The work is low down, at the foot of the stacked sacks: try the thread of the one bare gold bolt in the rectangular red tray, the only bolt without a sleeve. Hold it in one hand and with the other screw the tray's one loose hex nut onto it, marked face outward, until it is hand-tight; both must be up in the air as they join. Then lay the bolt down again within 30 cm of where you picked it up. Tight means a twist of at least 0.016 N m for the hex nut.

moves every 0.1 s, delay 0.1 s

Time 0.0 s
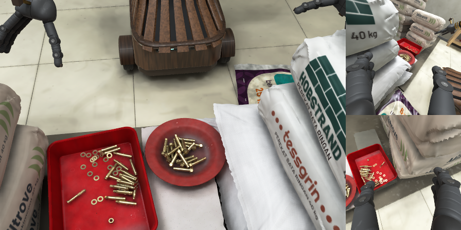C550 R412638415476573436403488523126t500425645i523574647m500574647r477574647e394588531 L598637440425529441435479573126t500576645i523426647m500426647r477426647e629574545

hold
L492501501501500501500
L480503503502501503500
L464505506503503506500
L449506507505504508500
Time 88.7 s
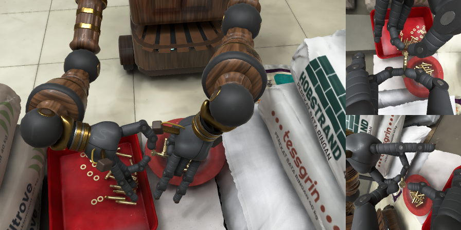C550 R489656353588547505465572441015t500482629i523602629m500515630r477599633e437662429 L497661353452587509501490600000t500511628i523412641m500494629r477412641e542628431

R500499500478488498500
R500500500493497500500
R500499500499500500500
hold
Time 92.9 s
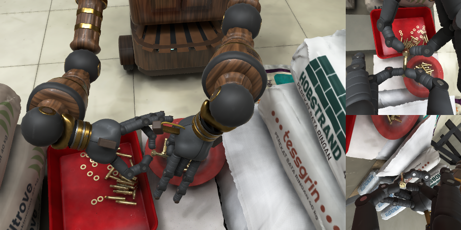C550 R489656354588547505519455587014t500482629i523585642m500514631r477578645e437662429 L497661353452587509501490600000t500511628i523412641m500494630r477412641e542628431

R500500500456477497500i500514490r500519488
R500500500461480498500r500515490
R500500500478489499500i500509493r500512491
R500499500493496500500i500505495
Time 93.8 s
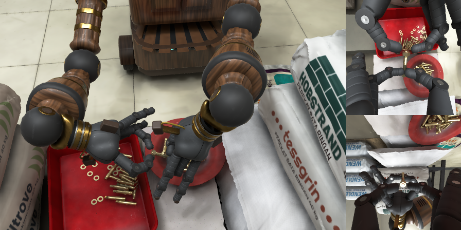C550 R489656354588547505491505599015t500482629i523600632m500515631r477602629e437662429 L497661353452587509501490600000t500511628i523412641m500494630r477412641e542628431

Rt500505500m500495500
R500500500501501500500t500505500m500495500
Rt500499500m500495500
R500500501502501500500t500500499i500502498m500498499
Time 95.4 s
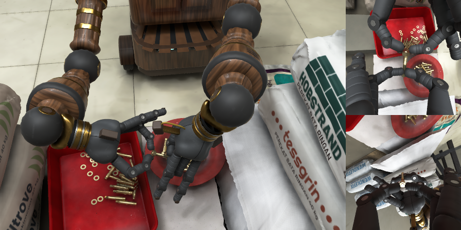C550 R489656354588547505511470595008t500485629i523588640m500511631r477588641e437663430 L497661353452587509501490600000t500511628i523412641m500494630r477412641e542628431

Rt500503499i500501500m500495498r500501500
Rt500499500i500504497m500501500r500501499 Lm500520484
Rt500498500m500502500
Rt500496500m500503500
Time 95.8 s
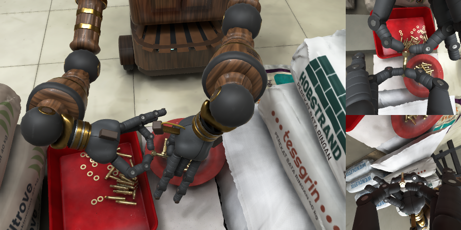C550 R489656354588547505511470595009t500484629i523589640m500511631r477588640e437663430 L497661353452587509501490600000t500511628i523412641m500494630r477412641e542628431

Rt500495500m500505500
R500499500t500495500i500505497m500507500r500506496
Ri500508494r500510493
Rt500499500i500509493r500511492
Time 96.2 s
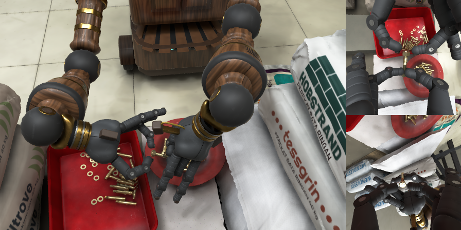C550 R489656354588547505511470595020t500480629i523595636m500518631r477593637e437662430 L497661353452587509501490600000t500511628i523412641m500494630r477412641e542628431

Ri500505496r500508494
Ri500507493r500505496
hold
Ri500504496r500502498
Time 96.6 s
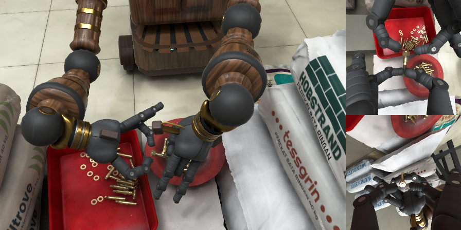C550 R489656354588547505511470595022t500479629i523599632m500519631r477601630e437662429 L497661353452587509501490600000t500511628i523412641m500494630r477412641e542628431

R498498500i500502498
R495497500
R489494500
R483490500i500502498
R480485500496499500500i500505496 L496497500501498502500
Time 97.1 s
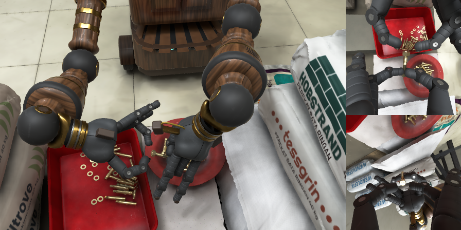C550 R485654354588547505511470595022t500479629i523598634m500519631r477602629e434661429 L497661353452587509501490600000t500511628i523412641m500494630r477412641e542628431

R480483502491497500500 L490495498503494504500
R486483507481494500500 L482492497505490507500
R496484512470492500500 L476490496506487510500t500489494m500520483
R503486516464490500500i500502498 L477490497506487509500
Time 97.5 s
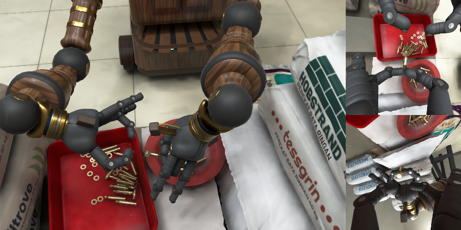C550 R479647355588548500505491599022t500479629i523601631m500519631r477602629e428662431 L491659352444582508491484598000t500511628i523412641m500494630r477412641e542626430

R506487517462490500500 L483492498505490507500
R506488518462490500500 L490495498503494505500
R506490519462490500500i500502498 L497498499
R505492518462490501500i500503497
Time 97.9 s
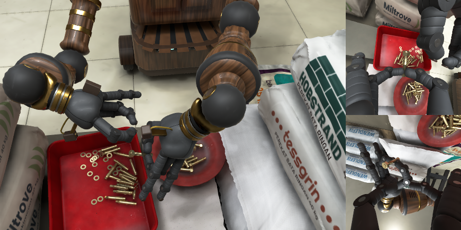C550 R481642363588545486490546588022t500479629i523600631m500519631r477603629e424671438 L485656351436577505480477595000t500511628i523412641m500494630r477412641e541626431

R505493517462491501500
R504494516461492501500
R503496514461493501500
R500499510461494502500
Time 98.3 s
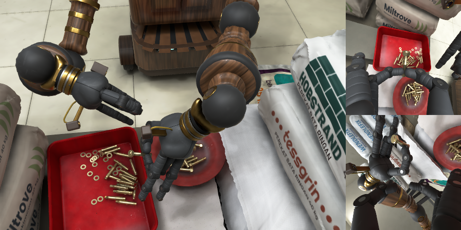C550 R483639370590535474480587546022t500479629i523601631m500519631r477603629e419678448 L485656351436577505480477595000t500511628i523412641m500494630r477412641e541626431

R498502506461497503500
R493506500461500503500
R487511493461503504500
R478518484463507506500
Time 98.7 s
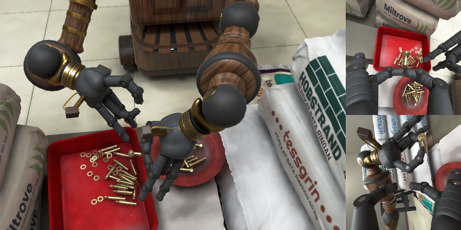C550 R481640371589520460474596490022t500479629i523601631m500519631r477603629e411684460 L485656351436577505480477595000t500511628i523412641m500494630r477412641e541627431

R471524477466512508500
R479524473474512507500
R495519471484509505500
R510511473492505503500
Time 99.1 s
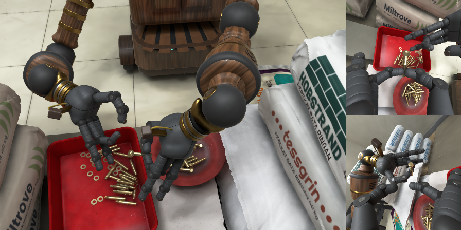C550 R472648362581508442461581457022t500479629i523601631m500519631r477603629e408686468 L485656351436577505480477595000t500511628i523412641m500494630r477412641e541627431

R520505477
R522501484
R517500489500501500500 L500499501m500521482
R509501492 L497499500
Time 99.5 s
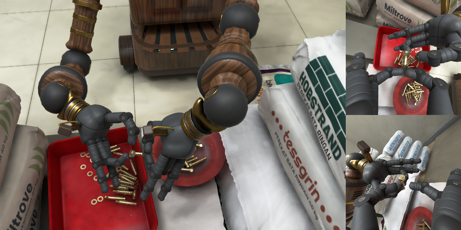C550 R480652351579506439457577452022t500479629i523601631m500519631r477603629e424689461 L486656352436577505480477595000t500511628i523412641m500494630r477412641e541628431

R504499495 L497499499
R502499497 L499499499
L500499499
R499500501
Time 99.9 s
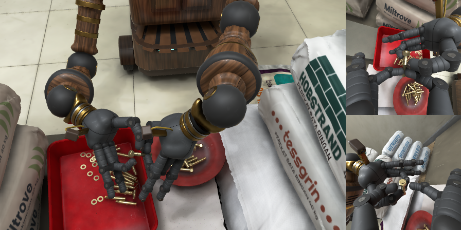C550 R482652348578506438457577453022t500479629i523601631m500519631r477603629e426689459 L485656351436577505480477595000t500511628i523412641m500494630r477412641e541626431

hold
hold
R503499499 L504500499
R504499499
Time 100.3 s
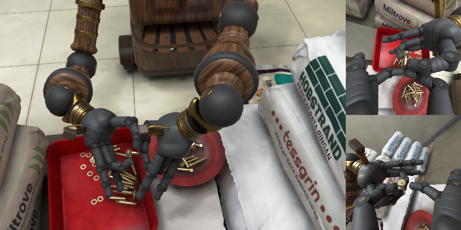C550 R480652349578506438456577453022t500479629i523601631m500519631r477603629e426689460 L484656352436577506481477595000t500511628i523412641m500494630r477412641e541627431

Rt500505500i500502498m500494500 L502500499
hold
R499499500
Rt500504499m500494499 L500499501
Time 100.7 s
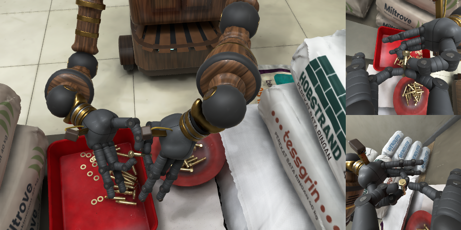C550 R481652349578506438457577453014t500483629i523600632m500515631r477603629e426689460 L485656351436577505480477595000t500511628i523412641m500494630r477412641e541626431

R499498501m500494500
R498499500500501500500t500503500m500495500
Rt500504500m500495500 L499499500
R499500500t500504500m500500499 L499500501
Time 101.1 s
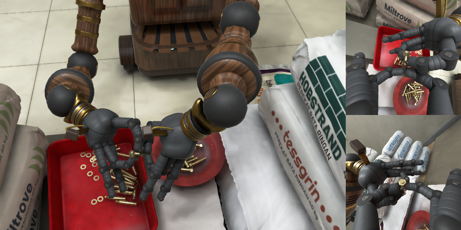C550 R482652349578506438457577453006t500486629i523600632m500510631r477603629e426689460 L485656351436577505480477595000t500511628i523412641m500494630r477412641e541626431

Rt500500499m500498499
Rt500502498i500501499m500493496r500498502 Lt500490495m500521481
Rt500505496i500498502m500487493r500494505 L500499500
Rt500508495i500495504m500486491
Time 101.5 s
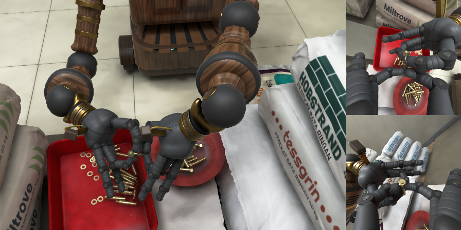C550 R481652349578506437456577453003t500487629i523599632m500508630r477602630e426689460 L484656351436577505480477595000t500511629i523412641m500494630r477412641e541626431

Ri500494505r500494505 L501499500
Rt500508495i500493505m500487492r500494505
Rt500508496i500494504r500494505
R500499500r500493505 L500500500
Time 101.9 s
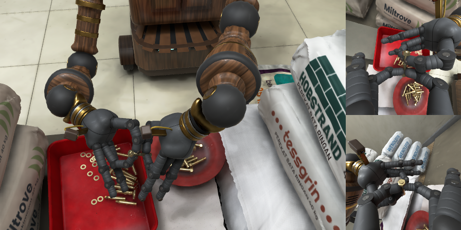C550 R481652349578506438456577453001t500488628i523593637m500507630r477596635e426689460 L485656351436577505480477595000t500512629i523412641m500494630r477412641e541626431

Ri500495503
Ri500495503
R500498500i500495503r500498501
Ri500496502r500498501
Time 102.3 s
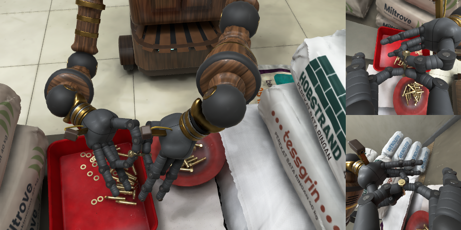C550 R481652349578506438457577453001t500488628i523587641m500507630r477589640e426689460 L485656351436577505480477595000t500512629i523412641m500494630r477412641e541626431

Ri500497502r500497501
Ri500497501r500497502
Rr500496502 Lt500491495m500519483
Rr500496502 Lt500496498m500510493
Ri500497501r500498501 Lt500501500m500500501
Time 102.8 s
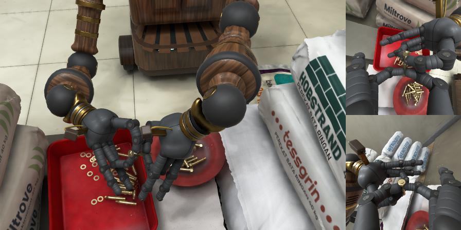C550 R481652349578506438456577453001t500488628i523581644m500507630r477585642e426689460 L485656351436576505480477595000t500512629i523412641m500494630r477412641e541626431

Ri500496502r500498501 Lt500502500m500498500
Lt500503500m500497500
Lt500504500m500495500
R500500501 Lt500510501i500494496m500489500r500494496
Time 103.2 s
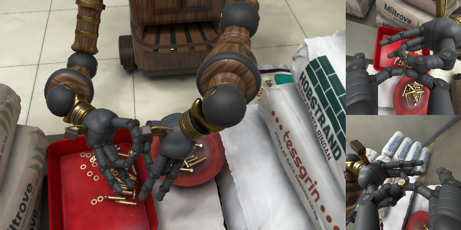C550 R481651349578506438457577453001t500488628i523578645m500507630r477581644e426689460 L485656351436577505480477595004t500514629i523412641m500492630r477412641e541626431

Lt500511501i500492494m500490500r500492494
Rr500498501 Lt500507500i500489492r500489492
Lt500501500
Lt500498500i500493494r500493494
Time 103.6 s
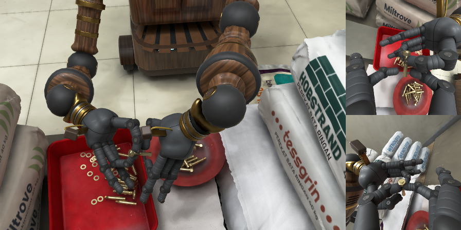C550 R481652349578506438457577453001t500488628i523577645m500507630r477580644e426689460 L485656351436577505480477595023t500523629i523405636m500482631r477405636e541626431

Li500493494r500493494
Li500496497r500496497
Li500496496r500496496
R499500500 Li500497498r500497498
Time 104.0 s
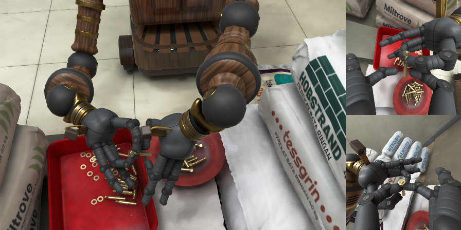C550 R481652349578506438457577453001t500488628i523577645m500507630r477580645e426689460 L485656351436577505480477595022t500521629i523400631m500481631r477400631e541626431

R498501500
R496503501
R492507500500500498500
R488510498501501495500
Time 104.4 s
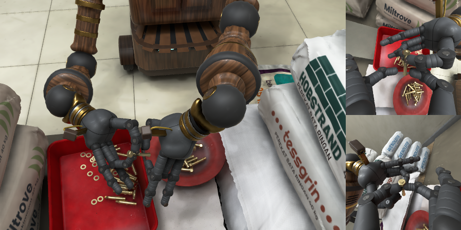C550 R480653349578506438457577453001t500488628i523577645m500507630r477580645e424689461 L485656351436577505480477595022t500521629i523398630m500481631r477398630e541626430

R485506488503504486500
R483499475506507475500 L500499500
R482498466508510467500 L502500499
R480497462508514463500
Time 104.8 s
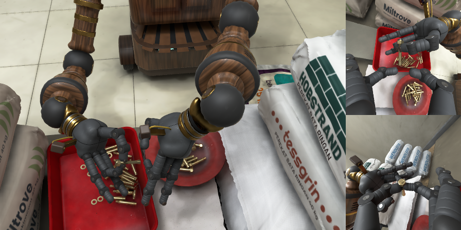C550 R472654342572489432477589461001t500488628i523577645m500507630r477580645e424689461 L484656352436577505480477595022t500521629i523398630m500481631r477398630e541626431

R478498463509517463500
R477499467509519463500
R480501475510520465500
R483501482510521467500
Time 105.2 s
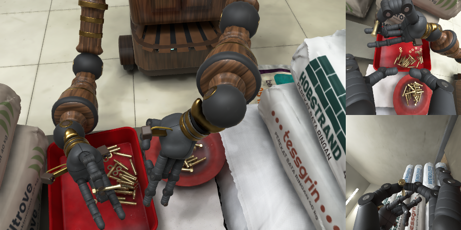C550 R462654326540467414520594473001t500488628i523577645m500507630r477580645e435691460 L485656351436577505480477595022t500521629i523398630m500481631r477398630e541627431

R485500490510522467500
R486502497512522466500
R487505505514521465500
R488508511516519465500
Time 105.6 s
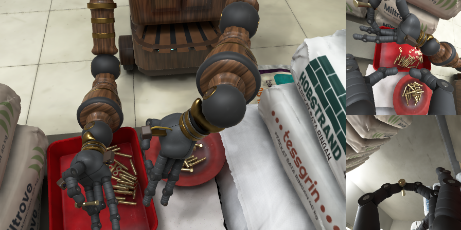C550 R455655322496474404557579476001t500488628i523577645m500507630r477580645e451692461 L485656351436577505480477595022t500521629i523398630m500481631r477398630e541627431

R488513517516517465500
R489517521516516464500
R490522523517515463500 L500499500
R491527524517513463500
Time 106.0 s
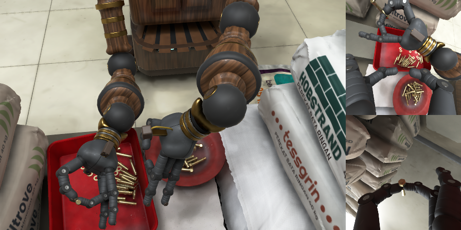C550 R449663329467509406585546474001t500488628i523577645m500507630r477580645e461692463 L485656352436577505480477595022t500521629i523398630m500481631r477398630e541627431

R491531524517512463500
R491534524518513464500
R491535525519514465500
R491534527520515465500
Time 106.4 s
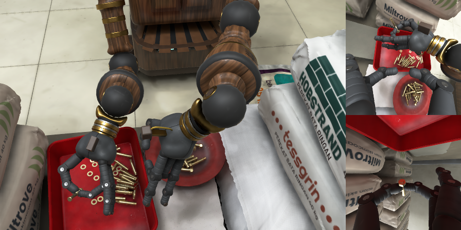C550 R446679340467551420593503463001t500488628i523577645m500507630r477580645e456691461 L485656351436576505480477595022t500521629i523398630m500481631r477398630e541626431

R488533529521516467500
R483530532523518470500
R483530529522517475500
R486531522517513483500
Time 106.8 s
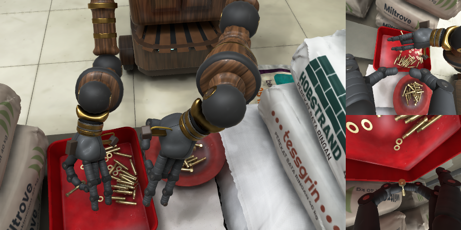C550 R440694354483584448575477438001t500488628i523577645m500507630r477580645e440689456 L485656351436577505480477595022t500521629i523398630m500481631r477398630e541626431

R490534514511508491500
R495534505505504496500
R498529500
R499521499
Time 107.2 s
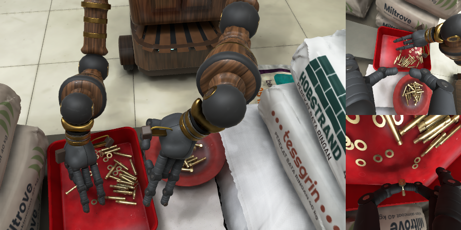C550 R437709359489592462565477427001t500488628i523577645m500507630r477580645e435691459 L485656351436577505480477595022t500521629i523398630m500481631r477398630e541627431

R500511499
R499506501
R500503500 L500499500
R501501499 L501500499
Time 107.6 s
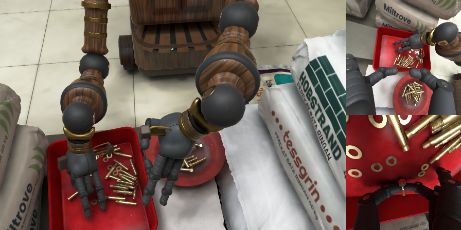C550 R436714360489592462565477427001t500488628i523577645m500507630r477580645e435692461 L484656352436577505481477595022t500521629i523398630m500481631r477398630e541627431

hold
L501499500
R501499500
Rt500504498m500493496
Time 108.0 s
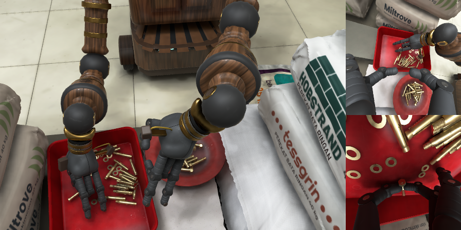C550 R437714359489592462565477427001t500488628i523577645m500507630r477580645e436692461 L485656351436577505480477595022t500521629i523398630m500481631r477398630e541627431

R500500500t500501500m500499500
Rt500498500m500501500
R499500501t500497500m500502500 L499500500
Rt500496499m500503499
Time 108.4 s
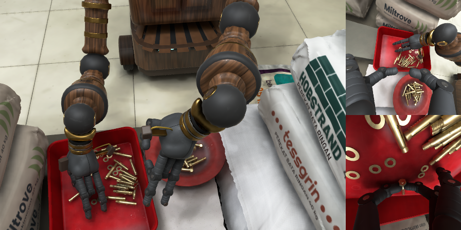C550 R437714359489592461565477428004t500487629i523577645m500509631r477580645e436692461 L485656351436577505480477595022t500521629i523398630m500481631r477398630e541626431

Rt500492500i500507496m500509499r500507496
Rt500491501i500514492r500513492
Rt500491501i500517491r500517489
R499500500t500492501i500516490r500513491
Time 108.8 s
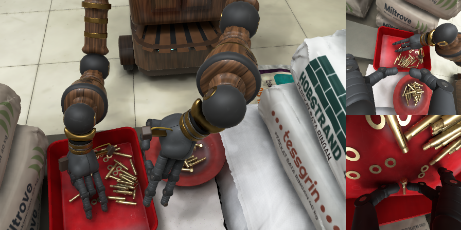C550 R437714359489592461565477428015t500482628i523583642m500515630r477585642e436692461 L485656351436577505480477595022t500521629i523398630m500481631r477398630e541626431

Ri500511492r500511492 L499500500
Ri500508494r500507494
Rt500497502
Ri500503497r500501499
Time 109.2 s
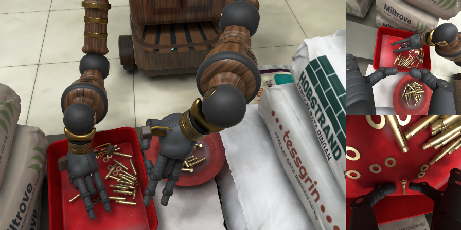C550 R437713359489592462565477427024t500476628i523601631m500518630r477601631e435691461 L485656351436577505480477595022t500521629i523398630m500481631r477398630e541626431

Rr500504496
R500500501t500499503i500503497r500504496
R500498501t500500503
R501492501r500504496
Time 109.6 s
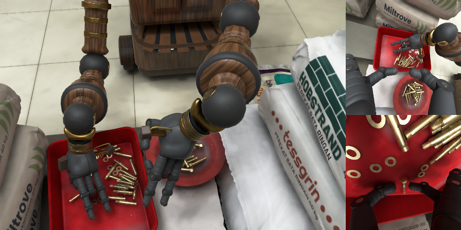C550 R437713359489592462565477427024t500476629i523600632m500518630r477599632e435691461 L485656351436577505480477595022t500521629i523398630m500481631r477398630e541626431

R501484500r500504496
R501474501499500500500t500503499r500504496
R501465504498500500500t500504498
R501455509494500499500
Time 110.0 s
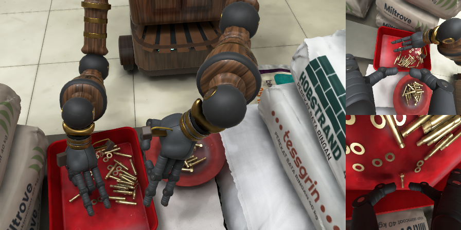C550 R437705360489591461565477428023t500477630i523601631m500518630r477599632e435690458 L485656351436577505480477595022t500521629i523398630m500481631r477398630e541627431

R503447514490500499500
R504449514488500499500r500504496
R505459511489500499500 L501499499
R503474507493500499500 L500499500
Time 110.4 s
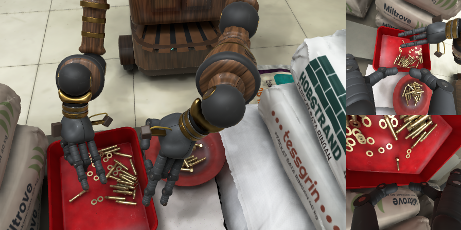C550 R438686364490586449565467431020t500480629i523601631m500518630r477599633e433690459 L485656352436577505480477595022t500521629i523398630m500481631r477398630e541627431

R501489503
Rr500504496
hold
R500499500
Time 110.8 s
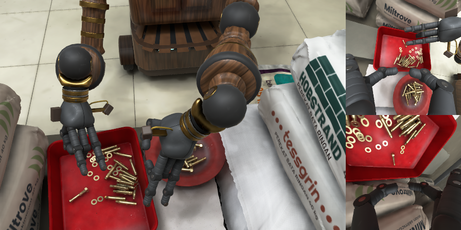C550 R439679366491582444564462433020t500480629i523601631m500518630r477598633e432690459 L485656351436577505480477595022t500521629i523398630m500481631r477398630e541627431

Rr500504496
R500499501
R499500500
R499500500 L499500500
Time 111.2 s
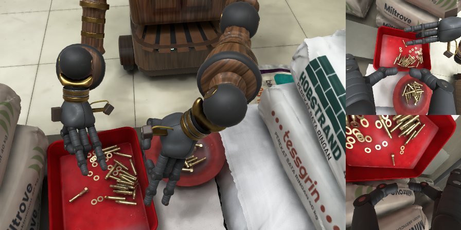C550 R439679366491582444564462433020t500480629i523601631m500518630r477598633e432690459 L485656352436577505480477595022t500521629i523398630m500481631r477398630e541627431

R498499500r500504496 L499499500
hold
hold
Rr500506494
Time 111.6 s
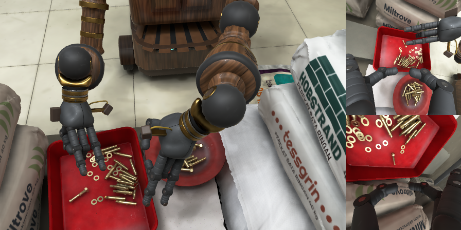C550 R439679366491582444564462433020t500480629i523601631m500518630r477598633e432690459 L484656351436577505480477595022t500521629i523398630m500481631r477398630e541626431

hold
hold
R502500500500499500500r500504496 L502500500
hold
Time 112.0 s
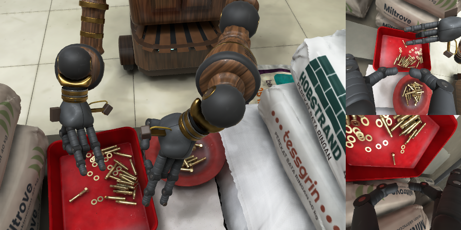C550 R439679366491582444564462433020t500480629i523601631m500518630r477599632e432690459 L484656351436577505480477595022t500521629i523398630m500481631r477398630e541626431

hold
L499499500
hold
Rr500504496 L500499500
R499499501 L500499501
hold
R500499500 L500500500
R501499499r500504496 L502499499
R502500499 L502499499
R501500499
hold
Rr500504496
Rr500506494
hold
hold
Rr500504496
L499499501
hold
hold
hold
Rr500504496
hold
hold
L499499500
Rr500504496 L500499500
hold
hold
L500500500
R500499501r500504496 L499499501
L500499501
R500500499r500506494 L500500499
R501499499 L502500499
hold
Rr500504496 L501500500
hold
hold
hold
hold
R499500501r500504496
hold
hold
R499499500 L500500500
Rr500504496
hold
hold
R501500500
Rr500504496
Rr500506494
hold
hold
Rr500504496
hold
hold
hold
hold
Rr500504496
hold
hold
hold
R500499500r500504496 L500499500
hold
R501499499
hold
Rr500504496 L501500500
hold
Rr500506494
L499499501
hold
Rr500504496
hold
hold
hold
hold
Rr500504496
hold
hold
hold
Rr500504496
hold
R500499500 L500499500
hold
Rr500504496
L499500500
hold
hold
Rr500504496
hold
hold
hold
Rr500504496
hold
hold
hold
Rr500504497
hold
L501499500
R502500500r500504496 L502500500
L502500500
R500500500r500504497
Rr500503498
R500499500r500504497 L500499500
Rr500501499
hold
R499500501 L499500501
hold
hold
R500499500
L500498500
R500499500
R499499500
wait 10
R501499501 L501499501
R501500500 L501500500
R502500499 L502500499
hold
hold
hold
hold
hold
hold
R499499501 L498499501
hold
hold
hold
hold
hold
R499500500
done
